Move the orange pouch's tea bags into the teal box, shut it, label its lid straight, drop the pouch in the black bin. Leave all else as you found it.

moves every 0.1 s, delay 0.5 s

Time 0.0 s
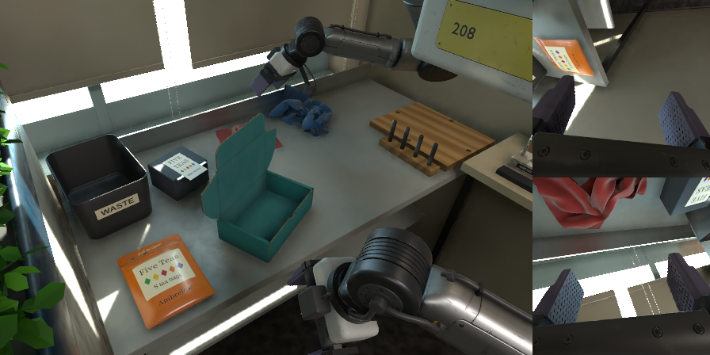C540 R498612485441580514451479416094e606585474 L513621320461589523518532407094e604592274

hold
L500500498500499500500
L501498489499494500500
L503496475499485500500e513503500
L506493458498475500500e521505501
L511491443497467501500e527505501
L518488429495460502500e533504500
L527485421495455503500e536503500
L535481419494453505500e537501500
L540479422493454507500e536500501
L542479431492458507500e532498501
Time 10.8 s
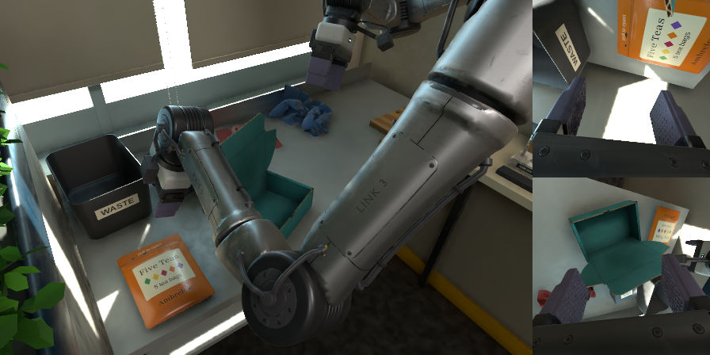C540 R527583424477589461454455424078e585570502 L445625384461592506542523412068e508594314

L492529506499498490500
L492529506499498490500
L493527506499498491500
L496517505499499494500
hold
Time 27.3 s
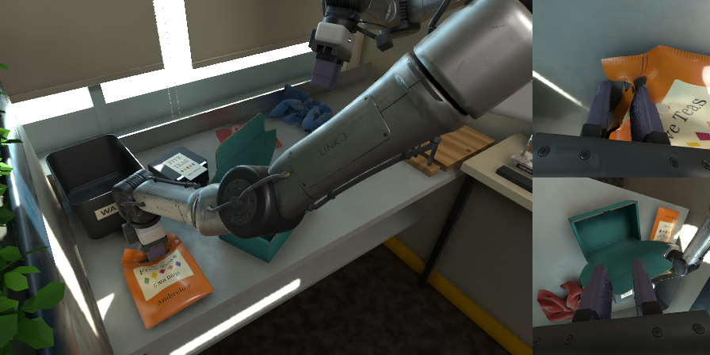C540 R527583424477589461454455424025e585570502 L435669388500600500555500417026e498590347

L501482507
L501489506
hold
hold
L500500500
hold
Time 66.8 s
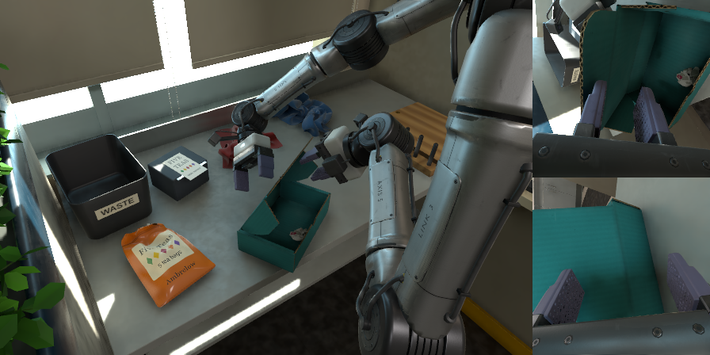C540 R492646422507549413441573536094e552572461 L522620407436565540557576467033e542608309

hold
hold
hold
hold
hold
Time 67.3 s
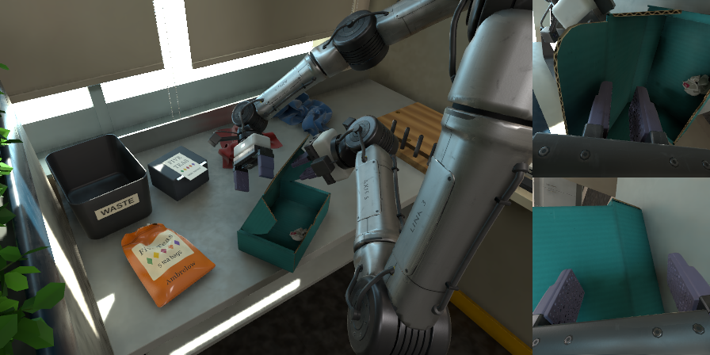C540 R492646422507549413441573536094e553572461 L518624410436566540556575466018e540608312

L513515488499500499500
L526531477498500497500
L530542471498500496500
L523544474498500496500
L513546479498500497500
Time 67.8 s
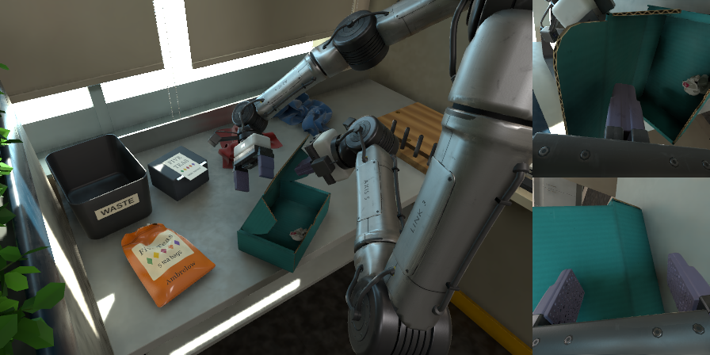C540 R492646422507549413441573536094e553572461 L518624410436566540556576466000e540608312

L505546485498500497500e502497491
L501544491e499500499
L499537497e500502504
L499521500
L500507500
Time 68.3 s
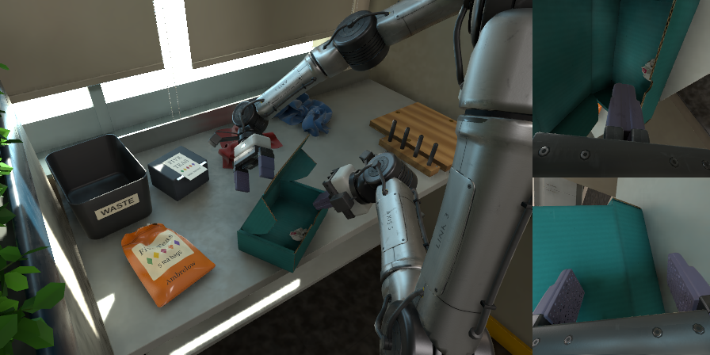C540 R492646422507549413441573536094e553572461 L529642399439570537560571463000e547606301

hold
hold
hold
L498500502
L496500503
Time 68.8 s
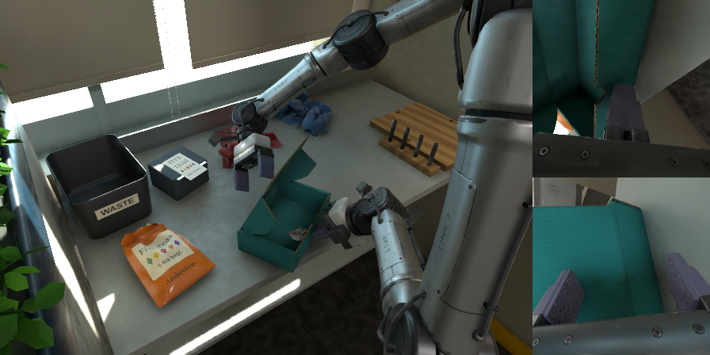C540 R492646422507549413441573536094e552572462 L529659396440572536561570463000e548605300

L495500504
L495500503
L495500503
L494500503
L494499504
L495499504
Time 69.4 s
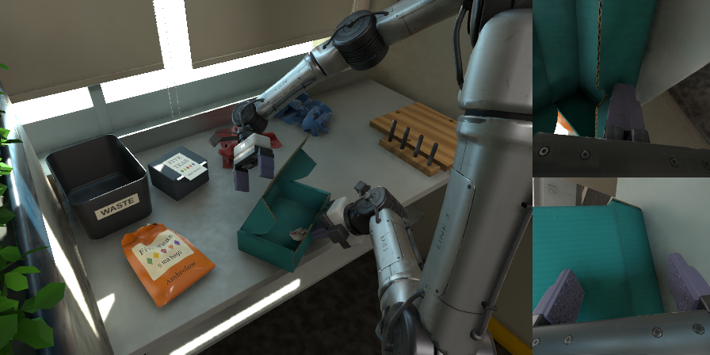C540 R492646422507549413441573536094e553572461 L528659396441572536561570463000e548606301

L495499504
L494499504
L493499504
L493499504
L494499504
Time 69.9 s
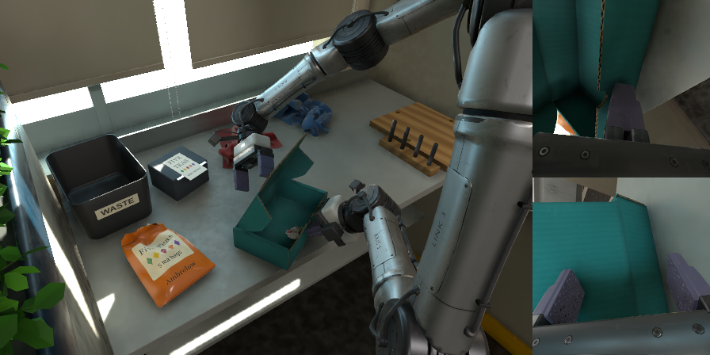C540 R492646422507549413441573536093e552572461 L526660398441572536561569462000e546606302

L494499504
L493499505
R500500500500500500500 L501500499
hold
hold
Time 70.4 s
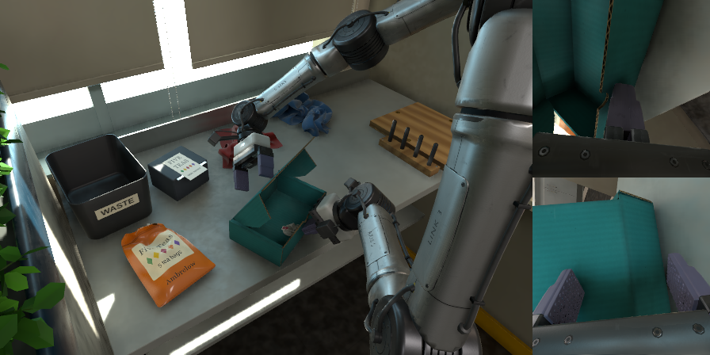C540 R492645422507548413442573536093e552572461 L523660399441572536562569462000e545606303

hold
hold
hold
R500493517500503501463 L503492499
R501487534501508502500 L506485497
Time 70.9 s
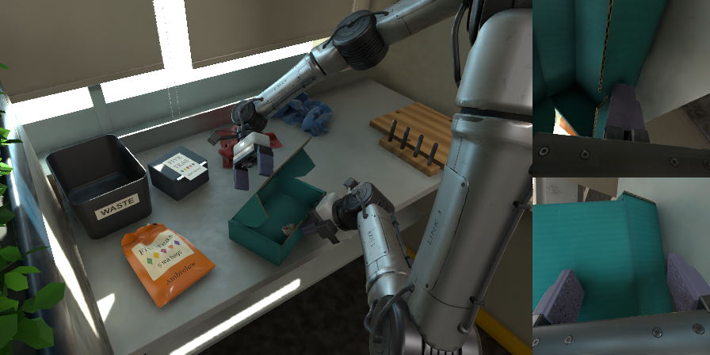C540 R492645422507548412442573535094e552572461 L523660399441572536561569462000e545606304

R505490541501516504500 L506483496
R509497534501523506500 L505483495500499500528
R511502528500527507500 L502482491504495497500
R512502530501529508500 L500481489510489493500
R512502531501530508500 L495480488513485491500
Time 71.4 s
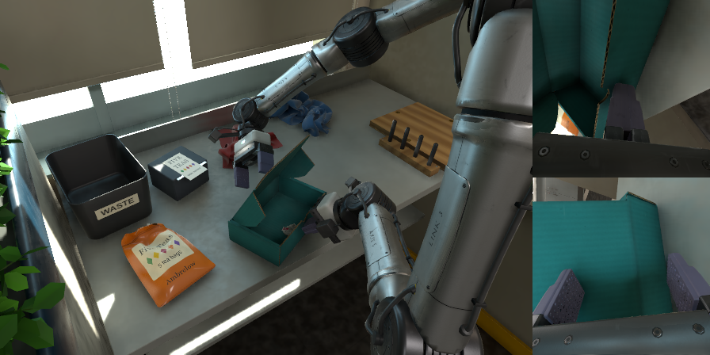C540 R492644426504548412442573537094e553571465 L524657398441572536561570462000e545606303

R514501530501530507460 L495479488513484490500
R517498524505526507500 L494479487513484490500
R521494517511520508500 L492479487513484490500
R526487508519513507500 L490480488513485490500
R530483500526507506500 L487481489513485490500
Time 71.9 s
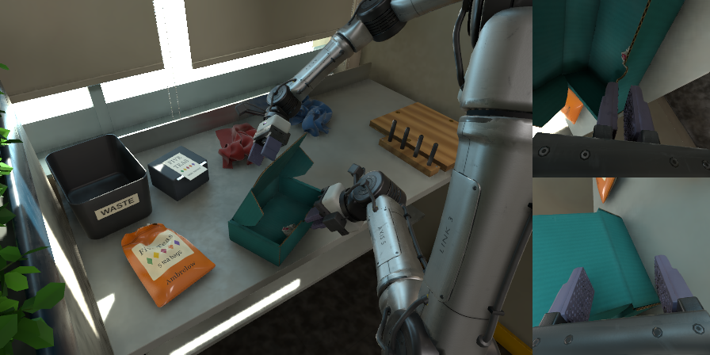C540 R496643444461548422457565562064e571567495 L525648395442572537569568476016e547604298

R532478494529503505500 L482483490515483490500e501493489
R534478491530502504500 L478486491516480489500e501494491
R533479490530502504500 L474488491517479487500e501496493
R530481488530503504500 L471489492518479487500
R521486484522510501500 L470491494518480487500
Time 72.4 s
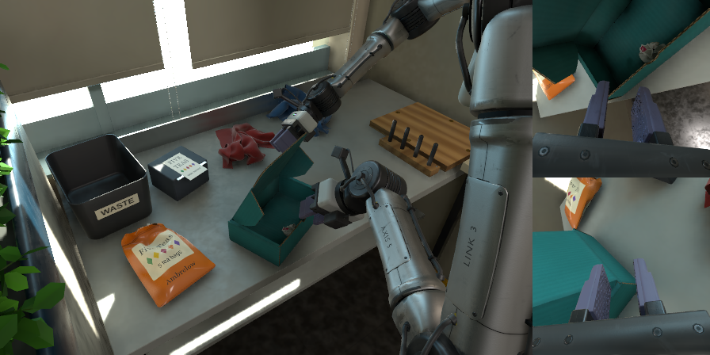C540 R508639453430553452475545586029e597570508 L521637388445574538583555513028e551600290

R513491479511518497500 L473493495517480487500
R506498474502524494500 L477495498511486491500
R501503470498528493500 L483498502
R497506468497530493500e471539456 L486500506501499500500
R496506468497530494500e472536453 L489501508
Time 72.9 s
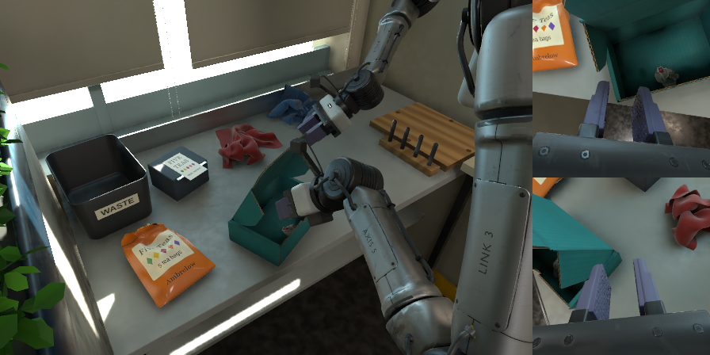C540 R524628448423563488479493598029e597559515 L508630384447574541579526556028e552598285

R498503477497521496500 L494501506
hold
hold
R500501501
L499500501
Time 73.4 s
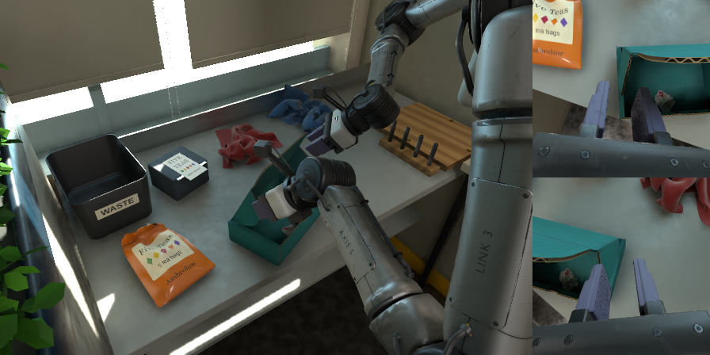C540 R526628434434571524525491596029e586574500 L498628384448574543570509570028e550599287

R495506502 L496506504
R489513507 L491513509
R485518509 L488517511
R485518508 L487517511
R491512505 L492513507
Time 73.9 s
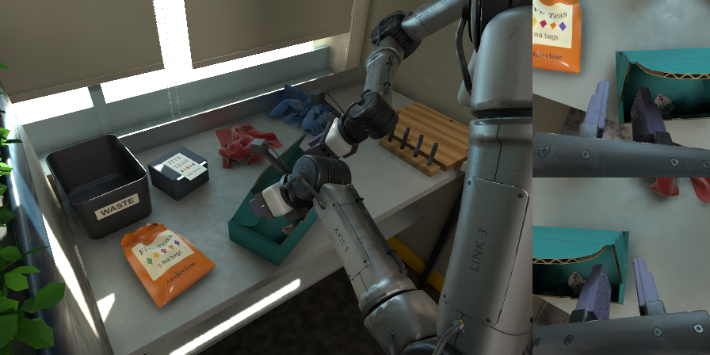C540 R526628430439573531537492593029e582580492 L497629386448574543571509570028e549600289

hold
hold
R500500500500500500471 L500500499500500500472
L500500500
hold
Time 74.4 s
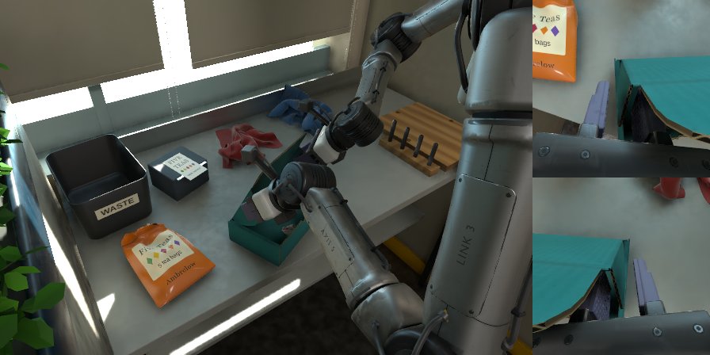C540 R520636433439573531537492593029e582581491 L492636390448574543570509570028e547602294

hold
hold
hold
hold
hold
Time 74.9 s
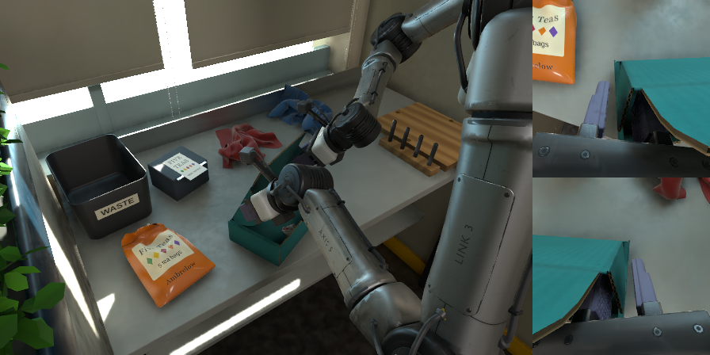C540 R520636434439573531537492593021e582581491 L492636390448573543571509570028e547603295

hold
hold
R499500500497507501500e499503496 L500500501502493498500
R498500498494515503500 L501500503505486496500
R498500497493518504500 L502500504506482495500
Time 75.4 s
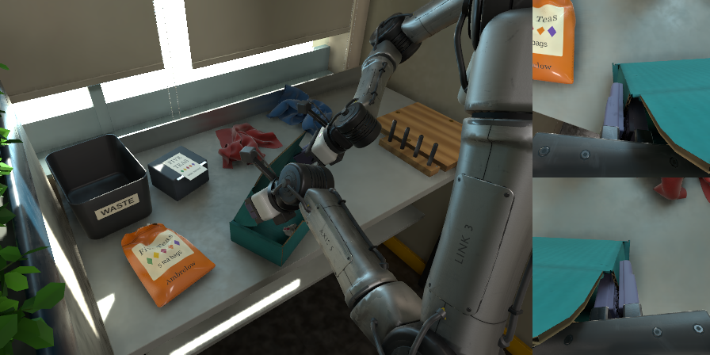C540 R520636433439573531537492593002e582581491 L492636391447573543570509571002e547603295

R497500496493518504500 L502500503507482495500
R496500496493517505500e501511486 L501500503507482495500
R495501496494516506500e500510486 L501500503508483497500
R495504497499511509500e501509487 L500503502509488502500
R496507497503506512500e501509488 L499506500509493507500
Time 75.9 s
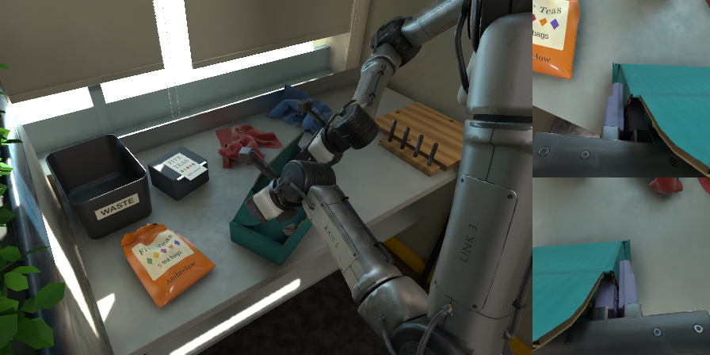C540 R519636433442574535549498587002e582583489 L492636392445574539561504579002e551605298

R497509497508500514500 L499508497509497512500
R497511498511496514500 L499510496508500515500e521496493
R498512499513493512500 L499511496505504516500e517495493
R498512499514492510500 L498511495502507516500
R499512500515491508500 L498511496501508516500
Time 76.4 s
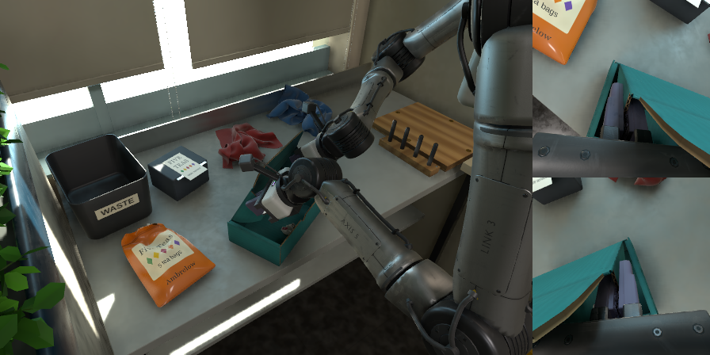C540 R517637431444570544569511571002e583589481 L492637393436570533537490592002e565609309

R500512501514492507500 L499511496501507515500
R501508501508495504500 L501508498500505509500
R500504501502498501500
hold
hold
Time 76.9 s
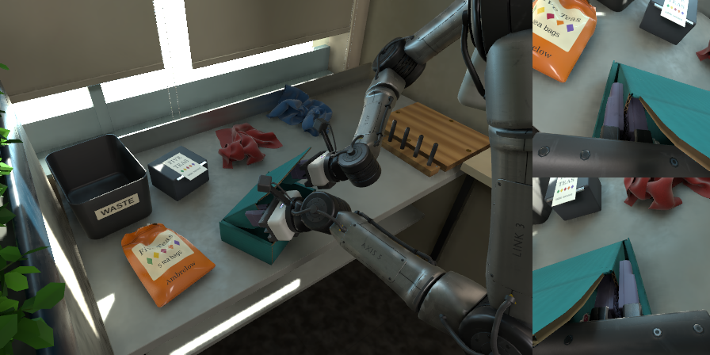C540 R516642431426545550559509580002e583592477 L491642390422545543545492589002e576607307

R500500500500500500500
hold
hold
hold
R500500500500500500521
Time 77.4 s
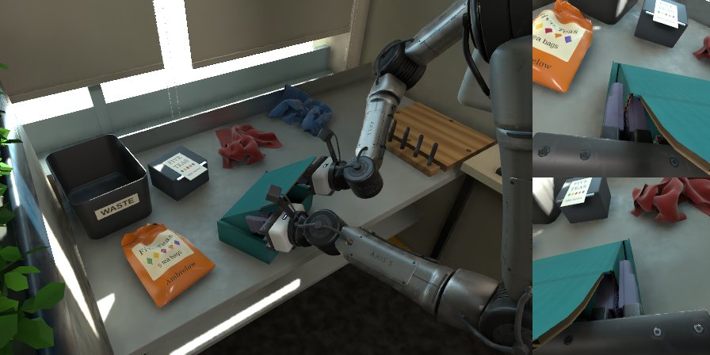C540 R516644431420535549554504584002e583593475 L491645390419534548550498586002e584607311

hold
hold
hold
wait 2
R506498498500499499540
R519492494499495497540
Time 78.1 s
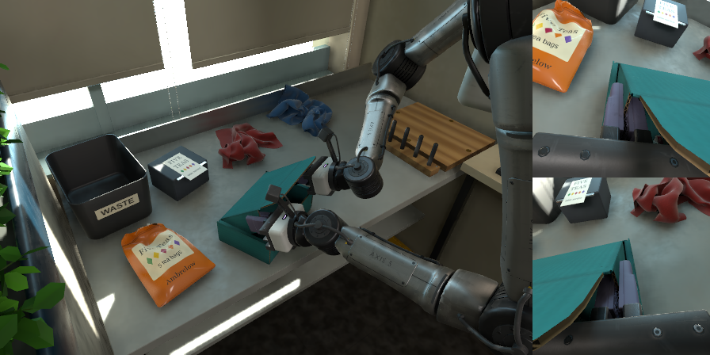C540 R516644431420535549554504584002e583593475 L491645390419535548550498586002e583607311

R527488497498489494540
R523489512494482492540e513475546
R516490525489476490540e515459560
R513490531487474489535e518450563
R510491528487473489500e518446557
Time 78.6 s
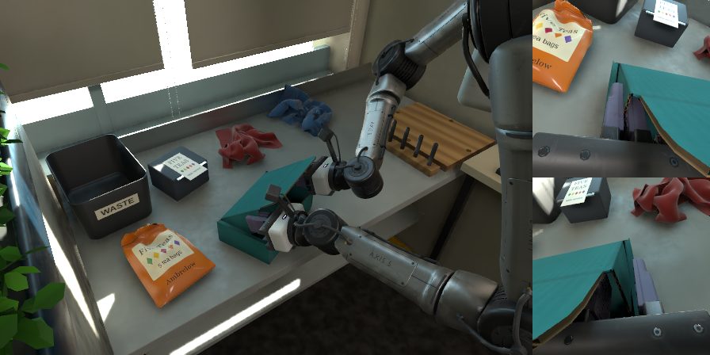C540 R517644430420535549553503585032e583593475 L491645390419535548550498586002e583607311

R504492523487473489500e513446546
R496492518487473489500e505448534
R486492512486473489500e494454522
R479493508486473489500e484460512
R474493505487473489500
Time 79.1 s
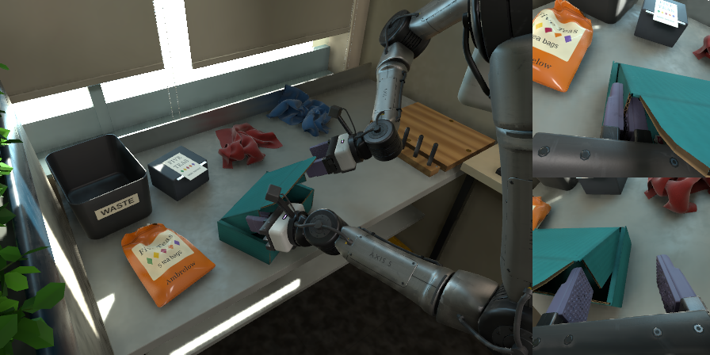C540 R527638437416551515523510597077e591578499 L491645390420535548550498586002e583607311

R471493503487472489500
R470493503487473489500
R472494502487474490500
R472496497488474490500
R472501488489477491500
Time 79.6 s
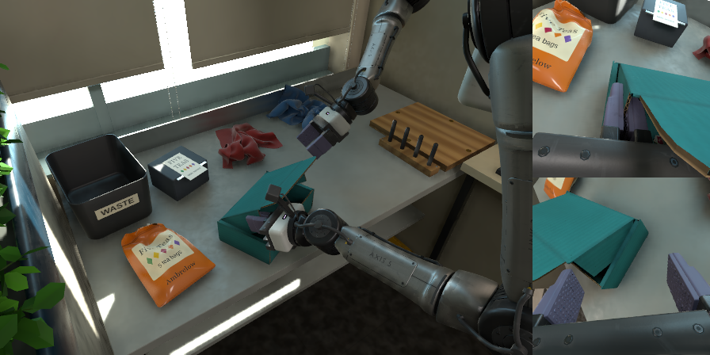C540 R524634445432564463480533592094e591554515 L491645390420535548550498586002e583607311

R471507477491482493500
R472514470494487495500
R471517467495489496500
R473517468495490496500
R480515472496492497500
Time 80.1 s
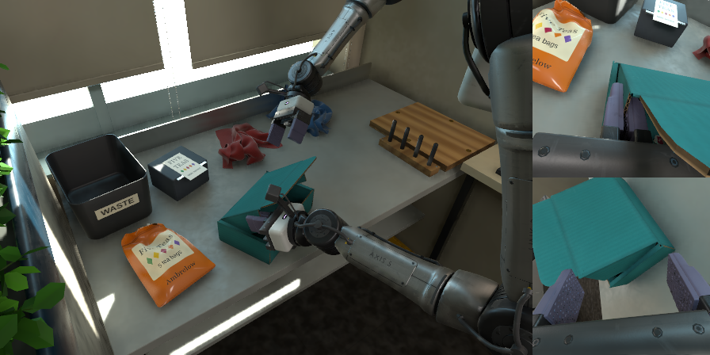C540 R509632446472560425450558564094e575549508 L491645390420535548550498586002e583607311

R486514477498494498500
R494514483499496498500
R503515486499498499500
R507514492
R505508497
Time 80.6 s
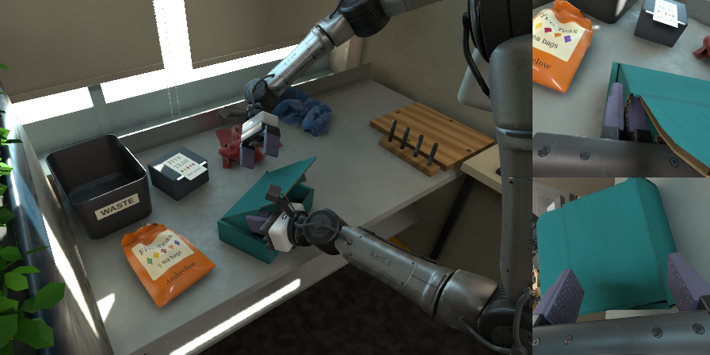C540 R493638432499551414442570542094e556562481 L491645390420535548550498586002e583607311

hold
hold
L500501499500500499521
hold
hold
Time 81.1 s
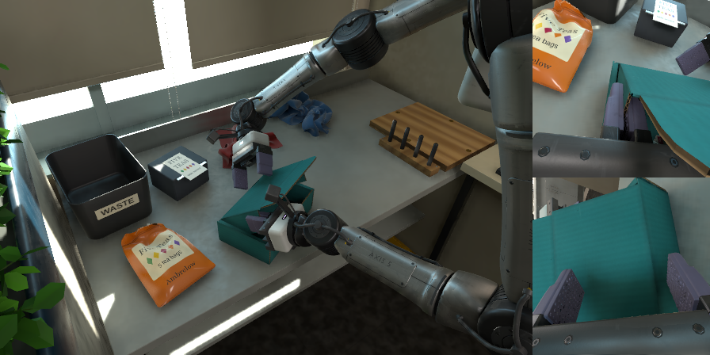C540 R491645422507548412442573535094e552572461 L491645390420535548551498586002e583607311

hold
hold
hold
hold
L500500501
hold
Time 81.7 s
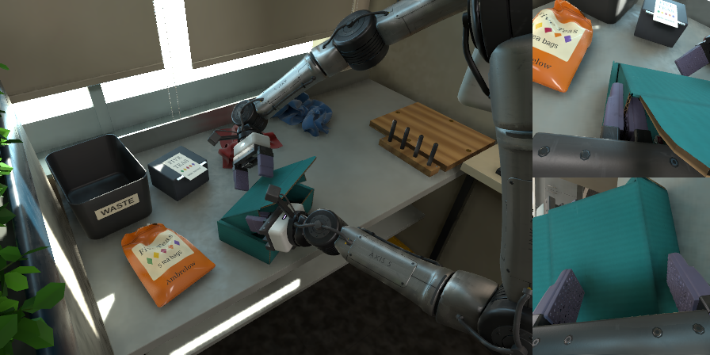C540 R492645422507548413442573536094e552572461 L491645390420535548550497586006e583607310

hold
L502499499500500500510
L514493490498501501500
L528487481495504502500
L533486478487508505500
L529487482479513507500
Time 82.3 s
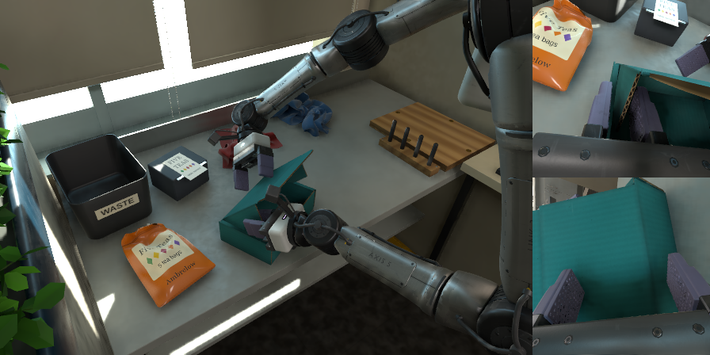C540 R492645422507548413442573536094e552572461 L491645390420536548550497586023e582607310

L523487489476515509500
L521487495475516509500
L520487504475515509500
L518485512475516509500e462498486
L515483520475516509500e462505499
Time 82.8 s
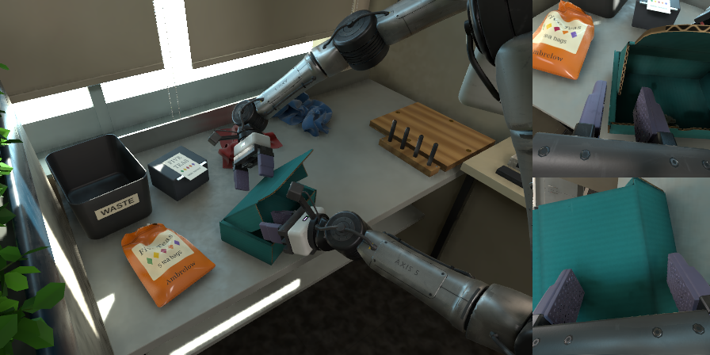C540 R492645422507548413442573536094e552572461 L502640383422538549557511581033e587602301

L514483524476516509500e466511510
L514482528476516509500e472514519
L514482528475516510500e476516526
L513482527475516510500
L513483527476516509500
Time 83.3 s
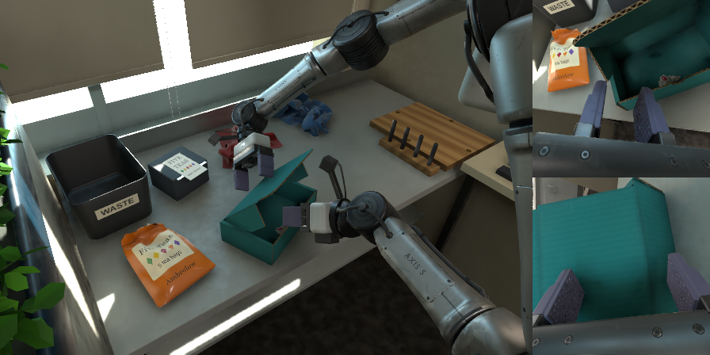C540 R492645422507548413442573536094e552572461 L513633384430550551571552548033e572596284

L513482527476516509500
L513483526476515509500
L509488517484510506500
hold
hold
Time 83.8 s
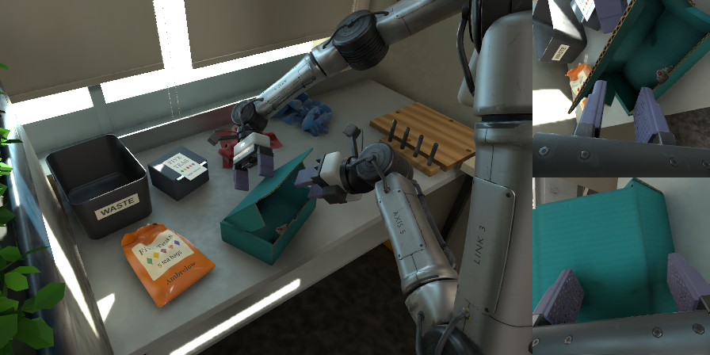C540 R492645422507548413442573536094e552572461 L520623398434560545567575498033e558603294

hold
hold
L493498505497500495495
L487497508494500491500
L485498510495500491500
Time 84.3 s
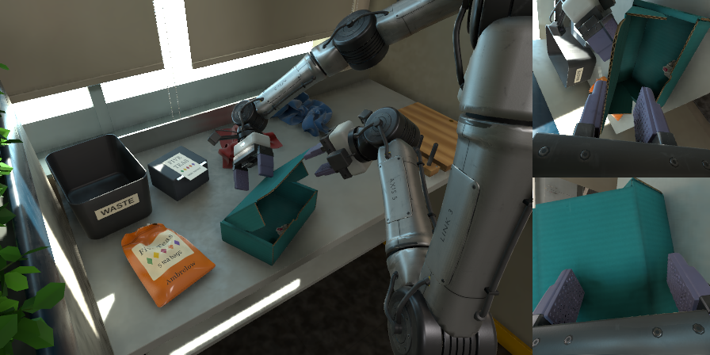C540 R492645422507548413442573536094e552572461 L524617406435565539556576466033e553609310

L488503508497500494500
L490508506498500497500
L492510505
L495506504
hold
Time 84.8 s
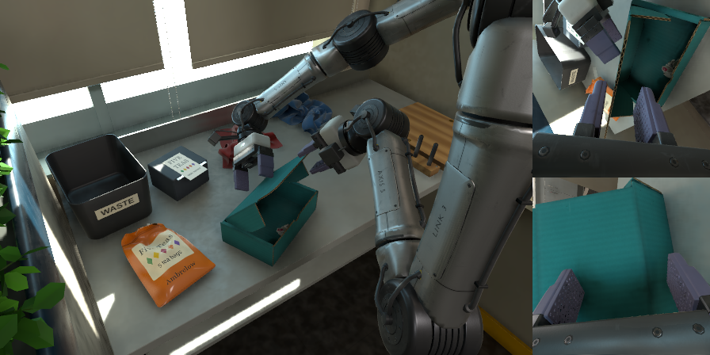C540 R492645422507548413442573536094e552572461 L521617409441572536562569462033e551610314

L500500500
L500500499500500500472
hold
hold
hold
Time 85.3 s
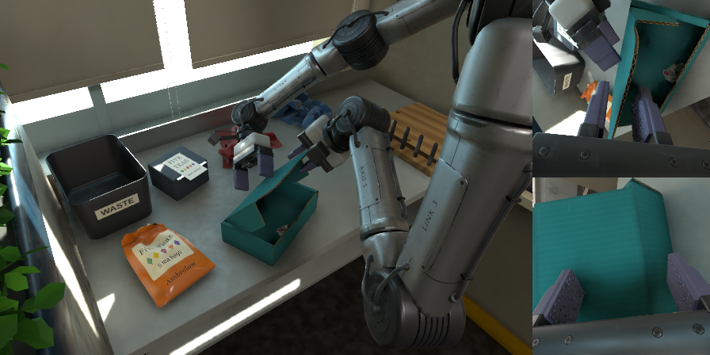C540 R492645422507548413442573536094e552572461 L517620411444576534564566461028e548611318

hold
hold
hold
hold
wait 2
L504506498505500507500
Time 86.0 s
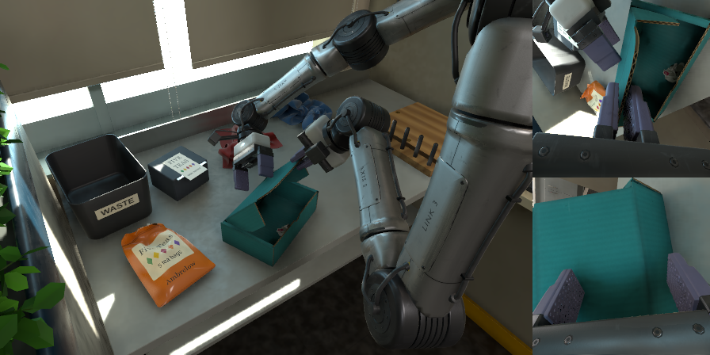C540 R492645422507548413442573536094e552572461 L516620411444576534564566461006e548611318

L508511495509500513500
L510514493511500516500
L507513494511500516500
L505511497511500516500
L503509498511500517500e506496486
L503508499511501517500
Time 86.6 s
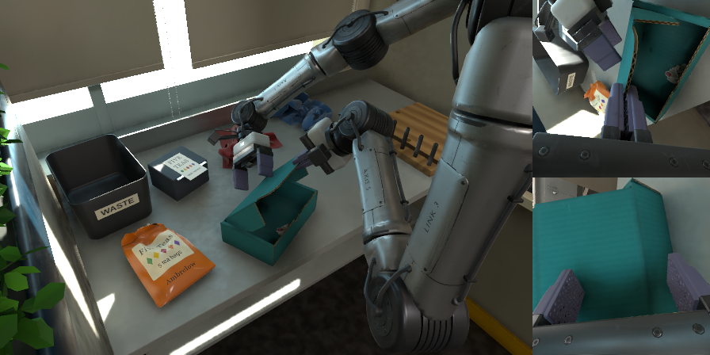C540 R491645423507548413442573536094e552572461 L517621411439570537560571463002e548611317

L501508500511501516500
L500508500510500516500
L499507501511500517500
L498507501511500517500
L497507501510500517500
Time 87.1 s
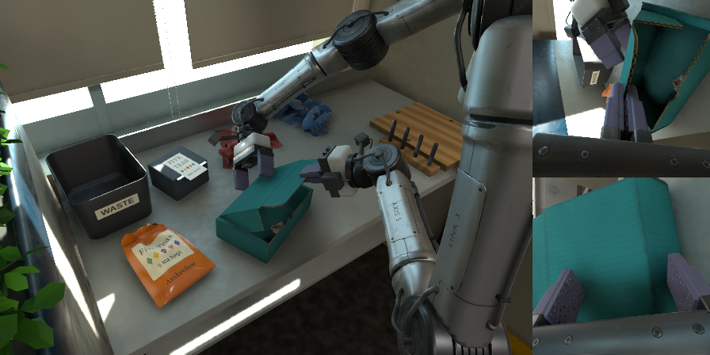C540 R492646422507548413442573536094e552572461 L520627409422541547535591479002e555608306

L497507501510500516500
L497507501510500516500
L497507502511500517500
L497507502510499516500
L498504502506500510500
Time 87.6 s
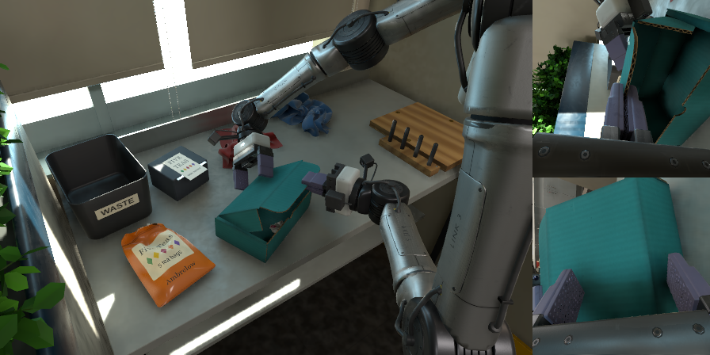C540 R492646423506549413441572536094e552572462 L521631408415507552506600496002e555608305

hold
hold
L498502500499499498509
L497505501498499497500
L497506501497499496500
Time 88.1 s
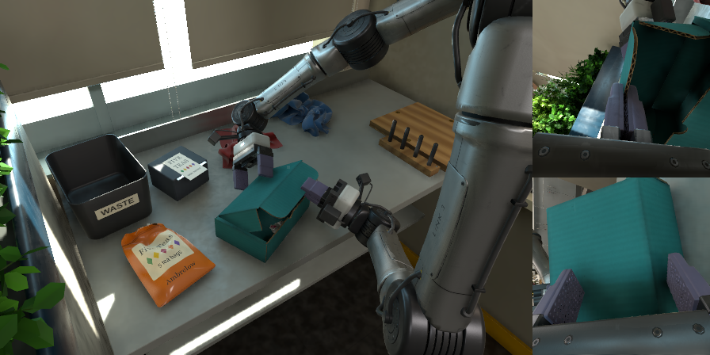C540 R491646423506549413441572536094e552572462 L520635409418474551478596514002e551610312

L497506501497500495500
L497507501497500495500
L496507501497500495500
L495507502496499494509e497500500
L494507502496499493500e497499499
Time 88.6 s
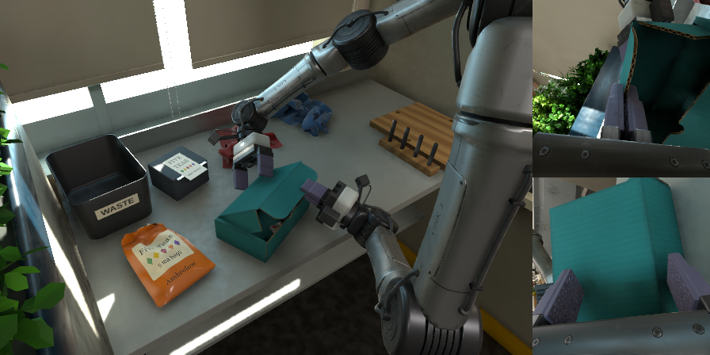C540 R491646423506549413441572536094e552572462 L520636409417475551479597513002e551610313

L494506502496500493509
L494507502495500493500
L494506503495499493509
L494506503495499492500
L493506503494500491509
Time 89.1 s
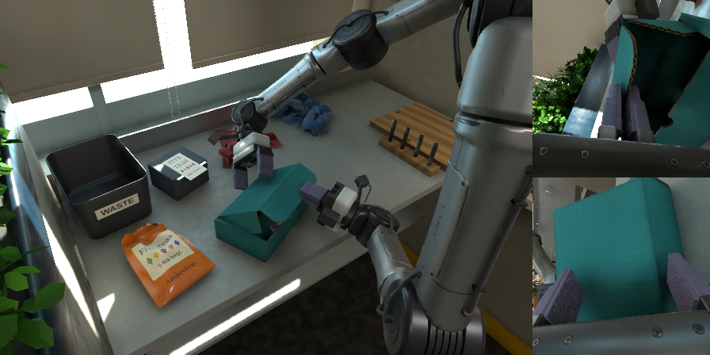C540 R491646423506549413441572537094e552572462 L520638409416484552487599508006e552610312

L493507503493500489500
L493506503492499488509
L493506503492499487500
L493504503492499487509
L493503503492500488500
